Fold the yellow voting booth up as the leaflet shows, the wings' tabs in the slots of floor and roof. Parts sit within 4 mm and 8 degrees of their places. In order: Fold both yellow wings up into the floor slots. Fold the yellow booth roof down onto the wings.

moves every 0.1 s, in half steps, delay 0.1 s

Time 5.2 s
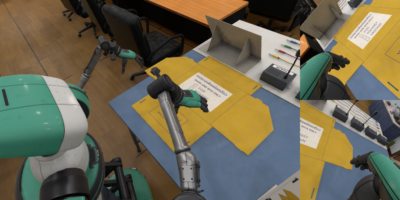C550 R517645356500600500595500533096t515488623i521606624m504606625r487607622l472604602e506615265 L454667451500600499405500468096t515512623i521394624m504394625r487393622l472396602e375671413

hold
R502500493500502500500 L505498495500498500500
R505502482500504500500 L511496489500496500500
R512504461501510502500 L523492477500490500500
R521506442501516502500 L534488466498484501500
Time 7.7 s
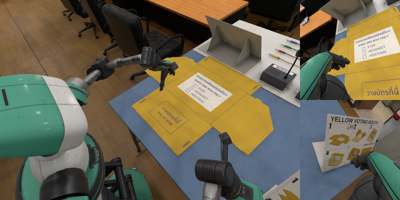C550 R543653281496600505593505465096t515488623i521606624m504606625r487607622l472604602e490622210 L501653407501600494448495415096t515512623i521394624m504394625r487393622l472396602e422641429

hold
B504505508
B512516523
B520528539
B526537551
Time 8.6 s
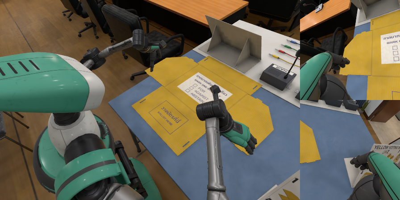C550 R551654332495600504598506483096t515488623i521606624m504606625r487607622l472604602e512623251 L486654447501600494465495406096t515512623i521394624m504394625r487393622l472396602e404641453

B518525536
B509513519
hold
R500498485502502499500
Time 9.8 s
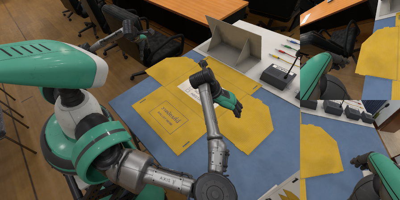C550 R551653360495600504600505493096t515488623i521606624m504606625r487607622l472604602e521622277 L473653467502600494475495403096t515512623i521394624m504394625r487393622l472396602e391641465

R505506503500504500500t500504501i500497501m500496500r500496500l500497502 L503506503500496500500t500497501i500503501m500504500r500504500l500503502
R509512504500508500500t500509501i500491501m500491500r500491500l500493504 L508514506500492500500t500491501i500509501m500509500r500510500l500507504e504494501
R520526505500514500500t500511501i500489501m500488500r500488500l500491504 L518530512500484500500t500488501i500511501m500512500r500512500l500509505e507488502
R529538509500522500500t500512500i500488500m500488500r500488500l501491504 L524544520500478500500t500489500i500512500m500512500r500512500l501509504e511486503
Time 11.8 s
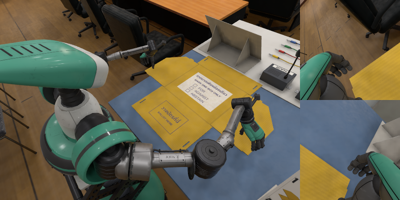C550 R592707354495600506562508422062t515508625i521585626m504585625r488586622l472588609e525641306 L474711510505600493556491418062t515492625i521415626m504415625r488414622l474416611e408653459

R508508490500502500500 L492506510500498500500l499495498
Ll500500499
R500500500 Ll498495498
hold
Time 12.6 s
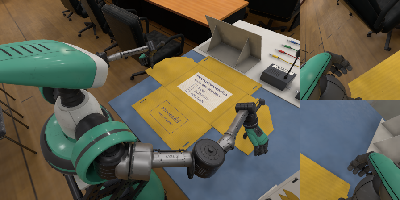C550 R595712350495600507559509420062t515508625i521585626m504585625r488586622l472588609e525642307 L472715514505600493559491420062t515492625i521415626m504415625r488414622l473416611e409653458

R498546507 L504542499l499496499
R498540507 L502538499l500500499
R497526505 L503526497l500499499
R494514508 L505516495
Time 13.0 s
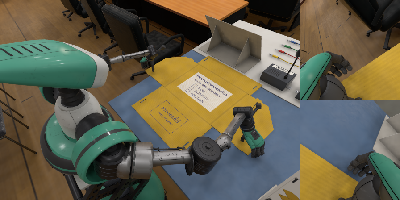C550 R595721351494600507559509420062t515508625i521585626m504585625r488586622l472588609e524646311 L473723514505600493559491420062t515492625i521415626m504415625r488414622l473417611e411656456

R492510508 L506510490l499494498
R491506511 L509508487
R490506515i500499500 L512508484
R490506515i500498500 L514508484t500504500
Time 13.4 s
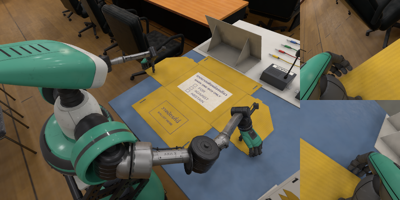C550 R594722352495600507559508420063t515508625i521587625m504585625r488586622l472588609e523647312 L474724513506600494559491420059t515489624i521415626m504415625r488414622l474417611e412657455

R490504515 L512506484l500500499
R491500513i500496500 L511502487t500506500i500503500m500503500
R494494510i500494500m500495500 L509498489t499505500i500505500m500505500l500500499
R496490507i500493500m500493500 L508490490t500495500i500503500m500502500r500503500l498495498
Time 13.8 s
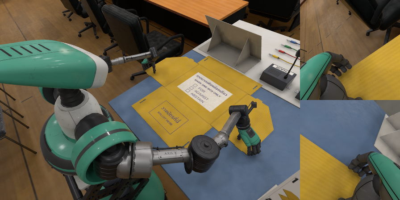C550 R593721354496600506559507420066t515508625i521589625m504590625r488586622l472588609e523647313 L475724511505600494560492420068t515492624i521410625m504409626r488413622l474419611e413657455

R497484505i500494500m500492500 L506484492t500489500i500505501m500503500
R496474507m500491499 L505476495
R496468507i500495500m500491499 L505470495t500493499l499496498
R494458510 L506458492t500507500i500502499m500508499r500499500l499495498
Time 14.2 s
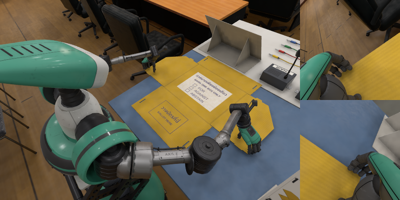C550 R592718355495600506559508420064t515508625i521585625m504588626r488586622l472588609e524646311 L476720510505600494559492420058t515483624i521414626m504406626r488416622l473417611e412656456

R493450512 L506450490m500511499e493480512
R490442515502500501500m500491499 L509440487m500514499e495476512
R486436518 L514436482i500499500m500516499r500499500e498478509
R482430526m500490498 L518430476m500518498
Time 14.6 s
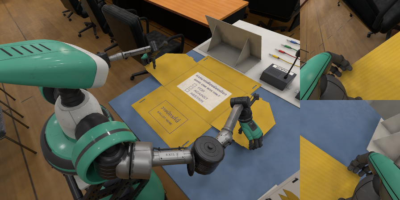C550 R591707356495600506559508420063t515508625i521585625m504588626r488586622l472588609e525642309 L477710509505600494559492420066t515491625i521415625m504404626r488415622l473416611e411653458

R479428531 L523428471t500501500m500520498l500500499
R477430535m500488498 L528430465m500522497l499496499
R473434538 L531434460m500524497l500500499
R472440541i500498500m500494499 L529438461m500513498l499495498
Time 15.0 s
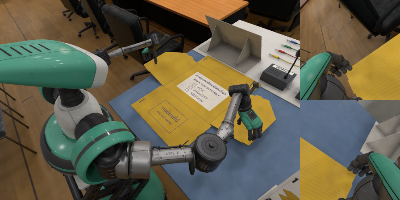C550 R587693362495600507559508420059t515508625i521583625m504581624r488586622l472588609e526636308 L481696503505600494559492419059t515492625i521414625m504420624r488414622l473416611e412649459

R475444536i500503500m500505501 L524444466m500494502l500500499
R480460526m500507501 L520460474m500489502l499495498
R488474516m500506501 L512476484m500490502
R499496502 L501496498
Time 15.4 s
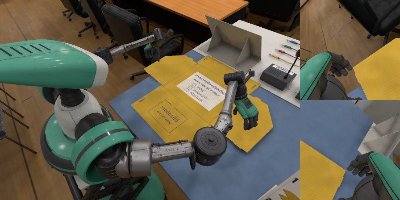C550 R583683368495600507559509420061t515508625i521584625m504583625r488586622l472588609e526632312 L486686497505600494559492420061t515492625i521414625m504418625r488414622l474418611e416646458

R508514490 L492514510m500498500
R518536474 L480536524
R525552464 L472550535e477510506
R530564459 L469564540e476512504
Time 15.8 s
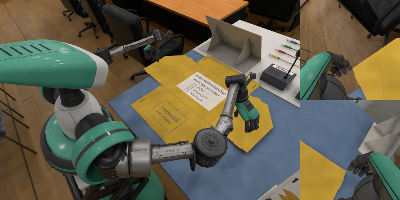C550 R584686366495600507559509420062t515508625i521585625m504585625r488586622l472588609e526633311 L484689499505600493559492420062t515492625i521414625m504415625r488414622l474416611e415647459

R530566457 L470568541
R531560454 L467562544
R531550454502500499500 L465550545499500498500
R528538459510500499500 L469538538495500491500
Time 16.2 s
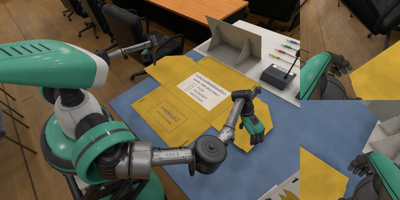C550 R592701356494600507559509420062t515508625i521585625m504585625r488586622l472588609e526638308 L477704509505600493559491420062t515492625i521414625m504415625r488414622l474416611e411650459

R518530468517500502500 L476528527494500485500
R511518480515500502500 L483518515494500485500
R506510490511500501500 L491508507497502488500
R503502497506500500500 L497504503
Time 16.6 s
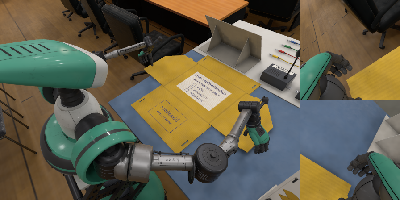C550 R595707351493598516559517421062t515508625i521585625m504585625r488586622l472588609e525640302 L473709514514598489558483420062t515492625i521414625m504415625r488414622l474416611e405652460

L501500502499500498500
hold
hold
R498510501498500499500 L497510503501500504500
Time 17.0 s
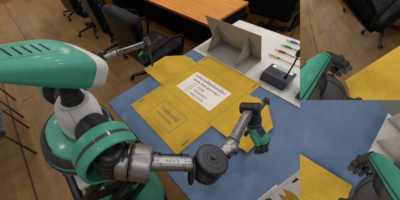C550 R595707351493598518559519421062t515508625i521585625m504585625r488586622l472588609e525640301 L473710514516598488557481420062t515492625i521414625m504415625r488414622l474416611e404652460

R498522501494500500500 L493524506504500507500
R497540505487500499500 L494542508505498511500
R496550509485500498500 L496552507506498513500
R495544512487498497500 L499544502505500511500
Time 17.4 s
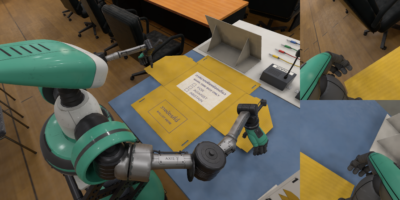C550 R595713351493599512559514420062t515508625i521585625m504585625r488586622l472588609e525642304 L472716516510599491559487420062t515492625i521414625m504415625r488414622l474416611e406653459

R494526514491500498500 L501528498504500507500
R490512515 L504512493503500503500
R488504516499500498500 L507504488
R489500513 L510500485
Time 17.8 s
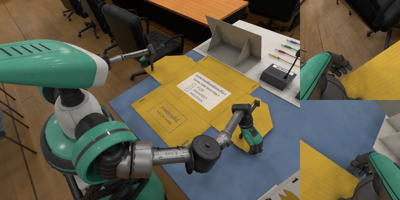C550 R594718354494600507559509420062t515508625i521585625m504585625r488586622l472588609e524645311 L472721515505600493559491420062t515492625i521414625m504415625r488414622l474416611e411655457

R489500513 L512500484
R489500513 L510500485
R490500515 L512500484
R491496513m500495500 L509496487i500505500m500505500r500502500
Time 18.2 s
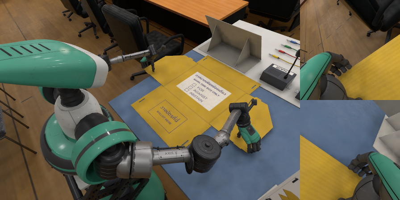C550 R592718356495600507559508420066t515508625i521588625m504590625r488586622l472588609e524645312 L474721513505600494559492420066t515492625i521411625m504411625r487412622l474416611e411656456

R494492508 L508490492r500503500
R496486507i500494501m500491500 L506484492i500507501m500507500r500504500
R494482508m500489500 L508480492i499508501m500508500
R494476510i500498500m500486499 L506474492i499508500r500504500e496488507
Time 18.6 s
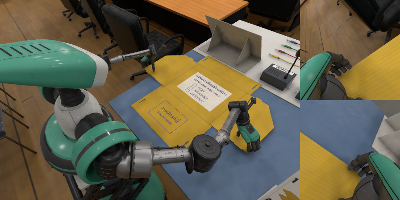C550 R591716357495600506559508420067t515508625i521585626m504594626r488586622l472588609e524645312 L474719512505600494559492420066t515492625i521411625m504411626r487413621l473416611e411656456

R494468510i500501500m500484498 L508468490i499508500m501508499r500504500l500500499e496486509
R491456513m500482498 L511456487i500508500m501508499l499496499e496484509
R488448518i500501500m500480497 L514448484i500508500m501508499
R484438525m500479497 L518438476i500509500m500509499
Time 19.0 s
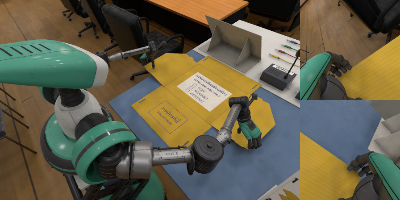C550 R591709357496600506559508420067t515508625i521585626m504594626r488586622l472588609e525642310 L475712511505600494559492420064t515492625i521413625m504413626r487414622l474417611e410653458

R479432531m500477496 L523432471l500499499
R475430536m500475496 L528430465l500499499
R470432541m500473495 L531430460498500499500i500510500l500500499
R466434549m500472495 L535434455m500510499l499496499
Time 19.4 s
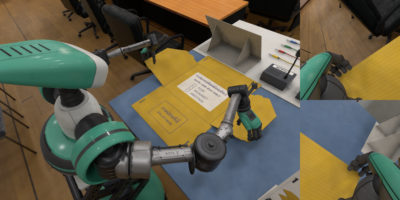C550 R588694361496600506559507420067t515508625i521585626m504595626r488586622l472588609e526637309 L478697506505600495560493420064t515492625i521413625m504412626r487414622l474417611e410649459

R463438554m500470494 L539438452m500511498
R460446557m500469494 L542446449i499511499
R460456559m500469493 L540454450m500511498l500499499e529480494
R468472550m500468493 L536470457e520478497
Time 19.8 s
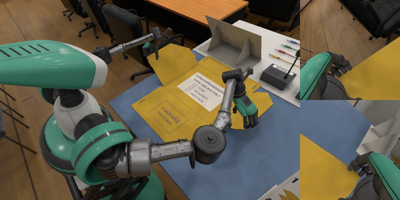C550 R582680369497600505559506420066t515508625i521585626m504592625r488586622l472588609e526631313 L484683498505600496560494420063t515492625i521414625m504414625r487415621l473414610e415645459

R477492537m501468494 L525488470i500510500m500510499e513480501
R488512518m501469494 L511508489l499496499
R499528504i500503500m501469494 L501524504m500509500r500500501
R513550488i499504500 L489544520r500499500
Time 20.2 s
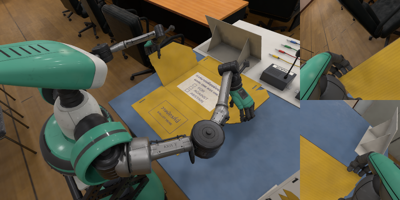C550 R579675373497600505560505420062t515508625i521582626m504588624r488586622l472588609e526629316 L487679495504600496560494420061t515492625i521415625m504416624r488417621l474416611e418641459

R522566475i499505500m501470495 L480560532l500500499
R525578470i500506500m501470495 L475574538m500508501r500499500l500500499
R525584470 L475578538r500499500
R523586471i500505500 L475580536i499509500m499509500r500499500l499495498
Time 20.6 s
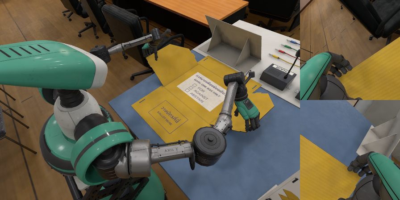C550 R585686365497600504560505420064t515508625i521584626m504590625r488586622l472588609e526632312 L481689503504600495560494420062t515492625i521415625m504414625r488415622l474418611e413644460

R521584471i500505499 L477580535
R523572471 L475570536
R525558468507500504500 L473556537496502495500i499508500
R521542471514500505500i500499500m500479494 L475542532493502489500e474504505
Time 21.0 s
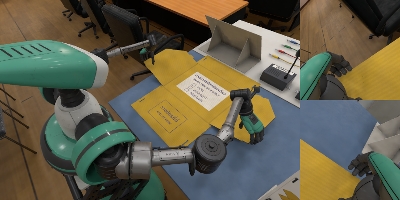C550 R591701357496600506560507420059t515508625i521589625m504576624r488586622l472588609e526638308 L475703511505600494560493420060t515492625i521417625m503417626r487414622l474416611e409648460

R516532475520500505500i500497501m500488497 L480532524491500484500m501505500
R510522483518500503500i500496501m500493498 L486520516493500483500i500502501m501502500
R506512490513500503500m500499500 L492512508495500489500i501499501m501499500
Rm500509503 L497504503496500495500i501494500m500495500
